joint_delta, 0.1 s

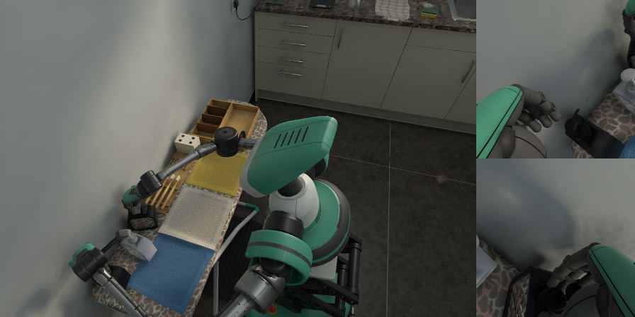R joints 101 3 -79 68 -130 78 -121, 650 94 882, 0 0 -100, 100 9 0, 31, tips 15 23 125, 21 68 126, 4 70 126, -12 67 121, -28 66 109. L joints 102 68 -63 91 88 -76 1, 601 349 996, 1 0 -100, -94 34 -1, 54, tips 15 -12 125, 21 -81 125, 4 -81 125, -12 -82 122, -28 -84 109. Torso joints 146. Base. Camera 48 550 1903, 23 -61 -76, -95 -30 -5

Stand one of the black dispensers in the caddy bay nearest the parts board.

R500500500500500500500483t502515496i500493498m501495499r500497500l500499500 L500500500500500500500501t500500500i500499500m500500500r500500500l500501500
